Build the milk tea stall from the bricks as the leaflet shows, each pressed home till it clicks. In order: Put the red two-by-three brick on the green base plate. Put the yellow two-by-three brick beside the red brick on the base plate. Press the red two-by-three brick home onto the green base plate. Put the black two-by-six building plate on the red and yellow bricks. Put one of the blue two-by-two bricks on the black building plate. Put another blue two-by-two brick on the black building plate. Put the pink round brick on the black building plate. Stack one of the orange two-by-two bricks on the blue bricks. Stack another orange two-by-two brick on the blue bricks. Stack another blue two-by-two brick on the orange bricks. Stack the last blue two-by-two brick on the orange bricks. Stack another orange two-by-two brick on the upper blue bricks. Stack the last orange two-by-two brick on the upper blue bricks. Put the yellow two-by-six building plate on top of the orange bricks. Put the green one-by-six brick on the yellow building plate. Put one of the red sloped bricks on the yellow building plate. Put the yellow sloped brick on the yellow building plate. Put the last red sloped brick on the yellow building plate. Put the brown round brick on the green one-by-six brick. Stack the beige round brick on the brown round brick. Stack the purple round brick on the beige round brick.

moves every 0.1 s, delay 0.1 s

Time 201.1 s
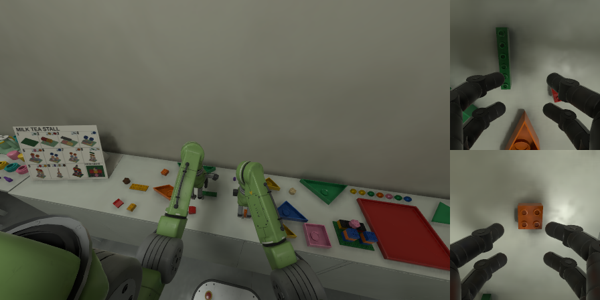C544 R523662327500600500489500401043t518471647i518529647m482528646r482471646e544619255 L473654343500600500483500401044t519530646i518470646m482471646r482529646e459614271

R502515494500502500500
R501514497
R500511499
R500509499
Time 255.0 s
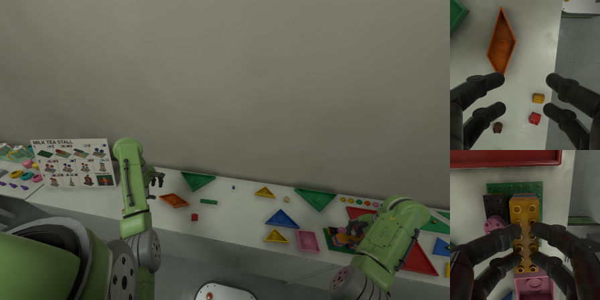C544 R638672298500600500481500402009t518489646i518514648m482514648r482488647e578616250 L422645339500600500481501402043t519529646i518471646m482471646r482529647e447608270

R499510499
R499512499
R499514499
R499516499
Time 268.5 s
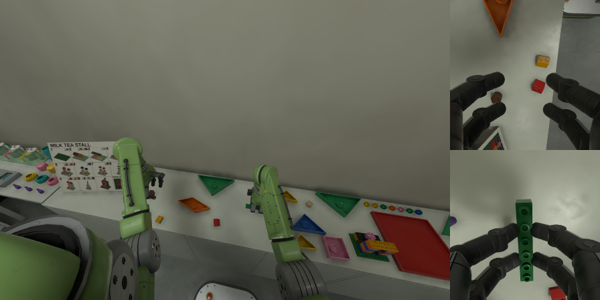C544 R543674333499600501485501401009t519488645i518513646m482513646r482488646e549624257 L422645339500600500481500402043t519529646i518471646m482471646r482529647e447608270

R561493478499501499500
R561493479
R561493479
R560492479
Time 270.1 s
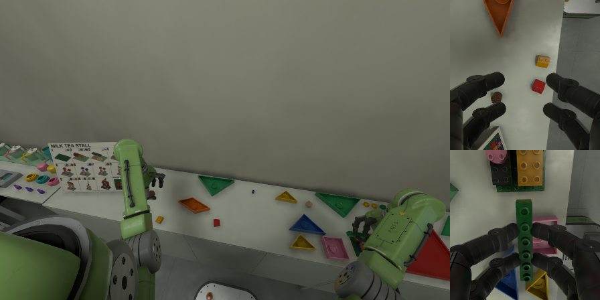C544 R644664297499600500483500402009t519488645i518513646m482513646r482488646e581612252 L422646339500600500481500402043t519529646i518471646m482471646r482529647e447609270

R547505483500501499500
R537506486
R527505490
R518503493
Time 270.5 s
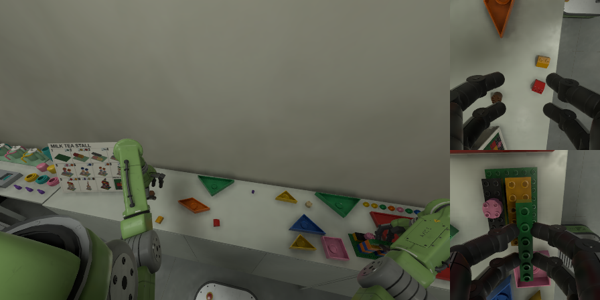C544 R662666291499600500482499402009t519488645i518513646m482513646r482488646e594609253 L422646339500600500481500402043t519529646i518471646m482471646r482529647e446609270

R511501495
R505500497
hold
R499499500
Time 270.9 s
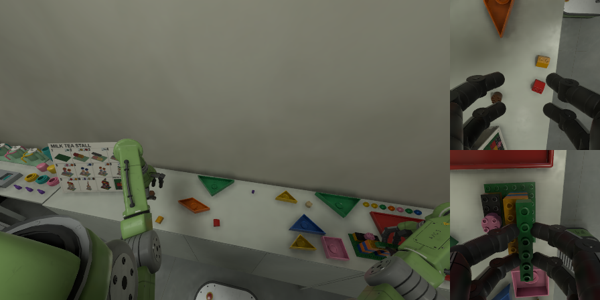C544 R666667289499600500482500402009t519488645i518513646m482513646r482488646e598608254 L422646339500600500481500402043t519529646i518471646m482471646r482529647e447609270

hold
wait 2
R498499499
Rt500524487m500462476
R498499500
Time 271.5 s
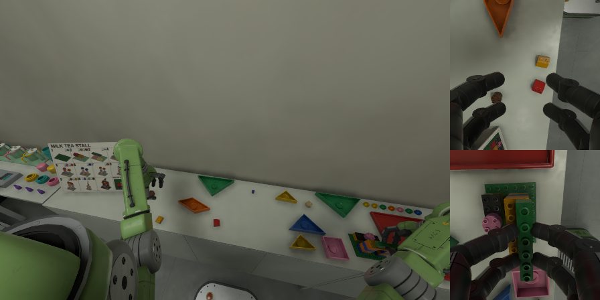C544 R666667289500600500482500402009t519488645i518513646m482513646r482488646e598608254 L422646339500600500481500402043t519529646i518471646m482471646r482529647e447609270

hold
hold
hold
R499503499501500500500
R498507500501499500500
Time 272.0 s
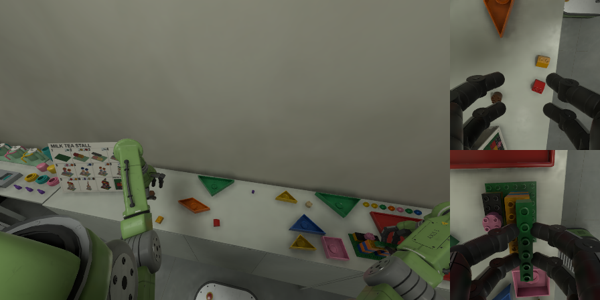C544 R666667289500600500482500402009t519488645i518513646m482513646r482488646e598608254 L422646339500600500481500402043t519529646i518471646m482471646r482529647e447609270

R498509500
R499508500
R499505499
R499503499
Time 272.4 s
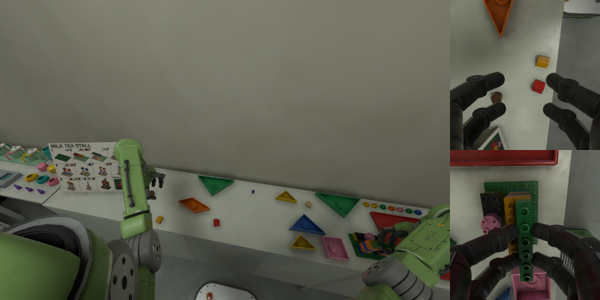C544 R666671290500600500483500402009t519488645i518513646m482513646r482488646e598610254 L422646339500600500481500402043t519529646i518471646m482471646r482529647e447609270

R500501500
hold
R498500500
R497500499
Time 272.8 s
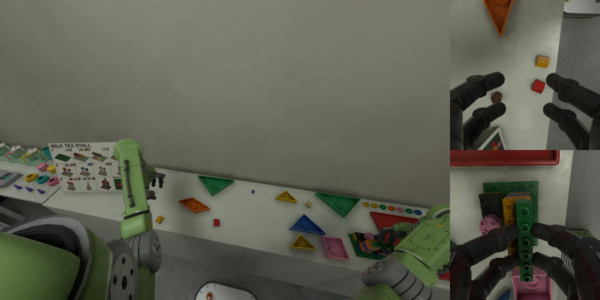C544 R666672290500600501482500402009t519488645i518513646m482513646r482488646e598610254 L422646339500600500481500402043t519529646i518471646m482471646r482529647e447609270

R498500497
R500500497
R501500498
R502500499
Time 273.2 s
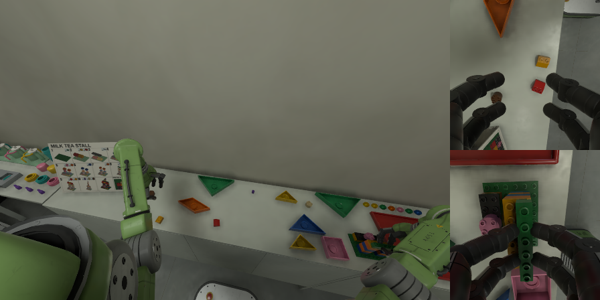C544 R666672290500600501483501402009t519488645i518513646m482513646r482488646e597611253 L422646339500600500481500402043t519529646i518471646m482471646r482529647e447609270

R501501499
R499502500
R498504500
R498506499
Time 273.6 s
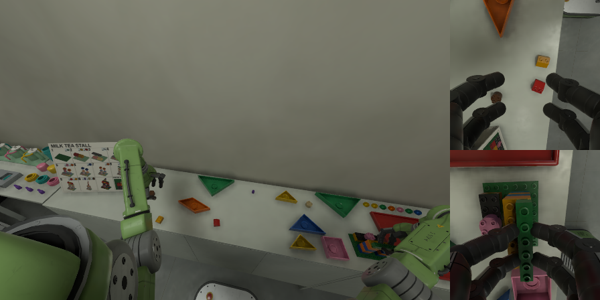C544 R666672290500600501482501402009t519488645i518513646m482513646r482488646e598610254 L422646339500600500481500402043t519529646i518471646m482471646r482529647e447609270

R498509499
R498511499
R499513499
R499513500
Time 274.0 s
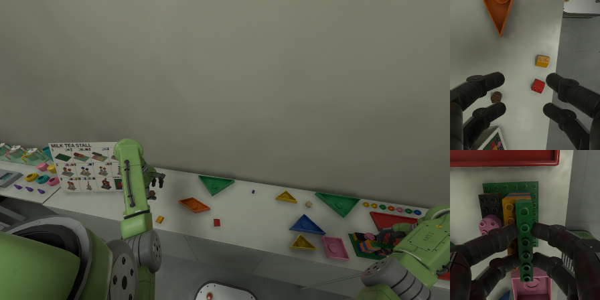C544 R667673290501600501482501402009t519488645i518513646m482513646r482488646e598611254 L422646339500600500481501402043t519529646i518471646m482471646r482529647e448609271

R499513499500500504500t500525486m500463477
R499513499501500506500
R498513499499500500500
R497513499498500493500
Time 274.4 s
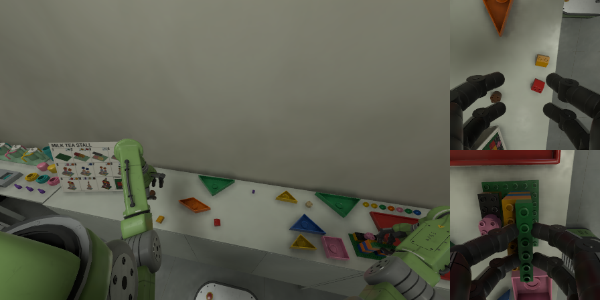C544 R667673291498600502482501402009t519488645i518513645m482513646r482489646e601610255 L423646339500600501481501402043t519529646i518471646m482471646r482529647e448609271

R498513499499500496500
R499513499500500503500
R499513499500500505500
hold
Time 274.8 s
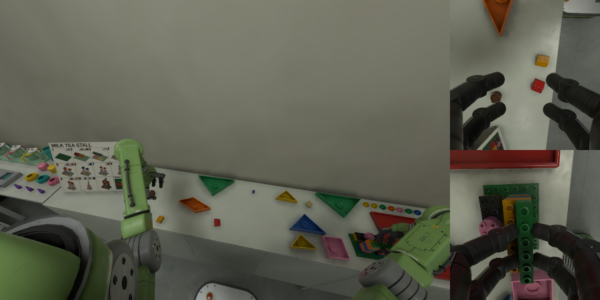C544 R667673291502600501482501402009t519488645i518513645m482513645r482489645e599612254 L423646339500600501481501402043t519529646i518471646m482471646r482529647e448609271

hold
hold
R498506499t500519490i500471485m500471485r500528484
R498500499t500507497i500489496m500489496r500511496
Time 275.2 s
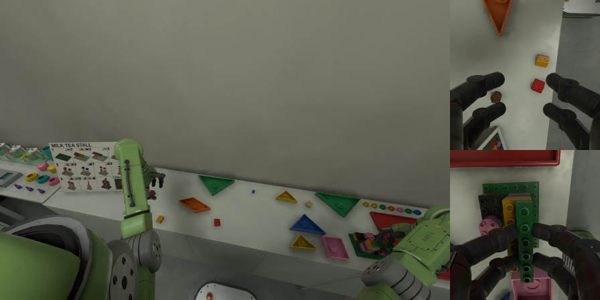C544 R667673290501600501482501402009t519488645i518513645m482513645r482489646e599611255 L423646339500600501481501402043t519529646i518471646m482471646r482529647e448609271

R499499499t500499500i500500501m500500501r500501500
R499499499t500499500i500501500m500501500r500499500
R498496499t500499500i500501500m500501500
R498492499t500498499i500502499m500501499r500499499
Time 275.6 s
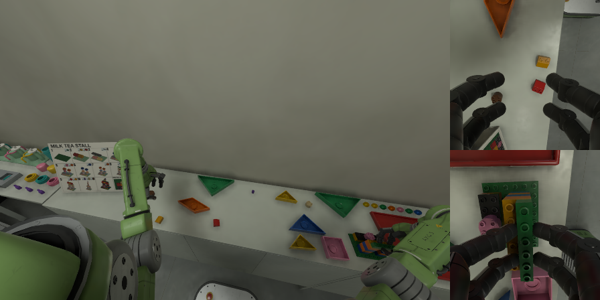C544 R666673290500600500482500402013t519486646i518515646m482515646r482486646e597611254 L422646339500600500481500402043t519529646i518471646m482471646r482529647e446609270

R499486499t500495500i500505500m500505500r500494500
R497482500t500493501i500506500m500506500r500492500
R484479504500501500500t500495501r500493500
R468479510500502500500m500502500r500497500
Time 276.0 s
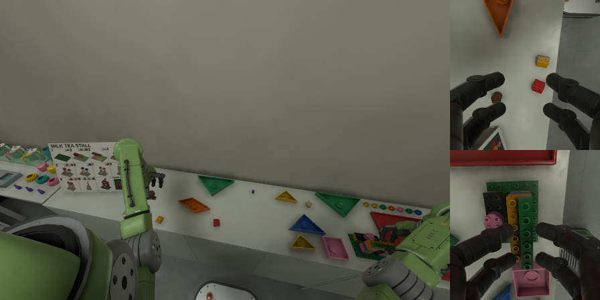C544 R665667290500600500482500402024t519480646i518520646m482520646r482480646e597609254 L422646339500600500481500402043t519529646i518471646m482471646r482529647e447609270

R453486515500504500500
R444494518500504501500
R440498520500504501500
R441499521499504501500
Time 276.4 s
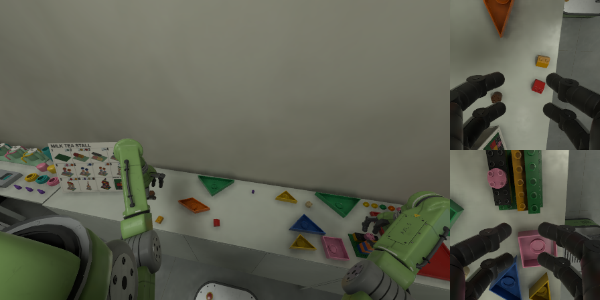C544 R645662297501600501477501403027t519479646i518522646m482521646r482479646e585611252 L422646339500600500481500402043t519529646i518471646m482471646r482529647e447609270

R441500520499504501500
R441500520500504501500
R441500520500504501500
R441500519500505502500
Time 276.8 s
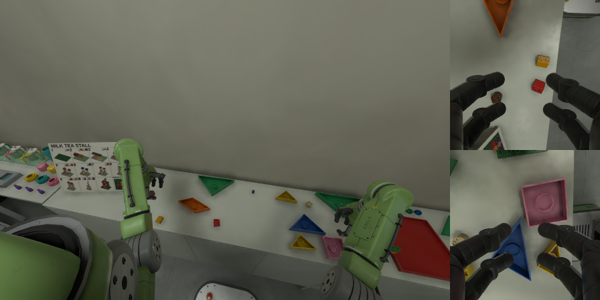C544 R621662306501600501471501404027t519479646i518522646m482521646r482479646e571615250 L422646339500600500481500402043t519529646i518471646m482471646r482529647e447609270

R440500519500505502500
R441500518500504501500
R440501516500504501500
R439501512500504501500
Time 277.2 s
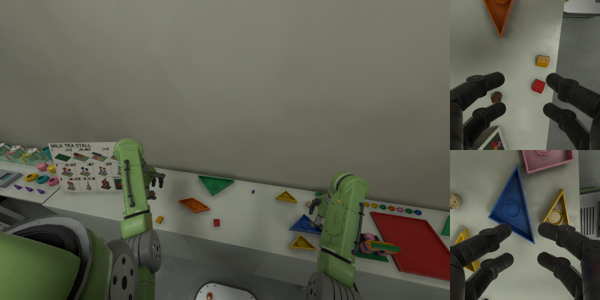C544 R596661314501600500465501406027t519479646i518522646m482521646r482479646e562618248 L422646339500600500481500402043t519529646i518471646m482471646r482529647e447609270

R438500507500504501500
R438500503500504501500
R438500500500504501500
R438500498500504502500
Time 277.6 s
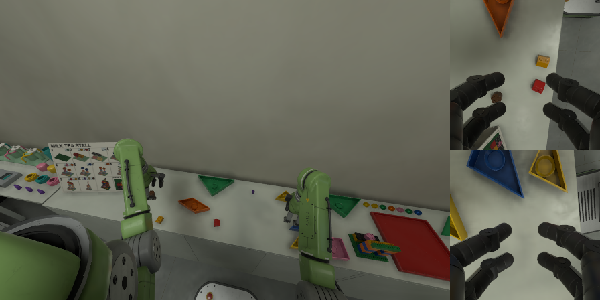C544 R570662318501600500460501408027t519479646i518522646m482521646r482479646e556620245 L422646339500600500481500402043t519529646i518471646m482471646r482529647e447609270

R438500497500504502500
R438500497500504501500
R438500497500504501500
R438500497500504501500
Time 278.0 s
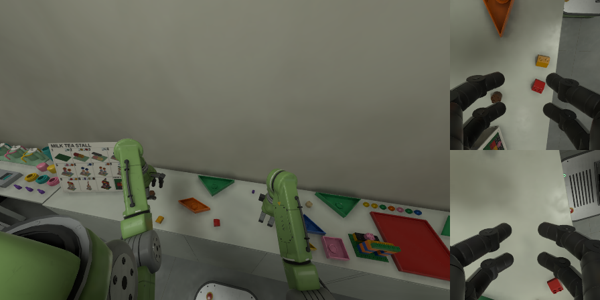C544 R544662317501600500454501411027t519479646i518522646m482521646r482479646e551622244 L422646339500600500481500402043t519529646i518471646m482471646r482529647e447609270

R438500497500505501500
R439501498500505501500
R441510498500504502500
R447521497500504502500
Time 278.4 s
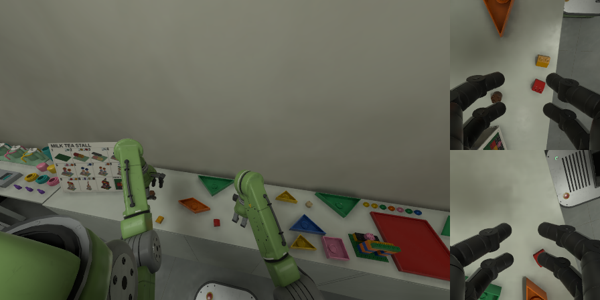C544 R519662317501600500448501414027t519479646i518522646m482521646r482479646e546624248 L422646339500600500481500402043t519529646i518471646m482471646r482529647e447609270

R463533498501504501500
R480540498501503501500
R492537498501502502500
R498527499501502502500
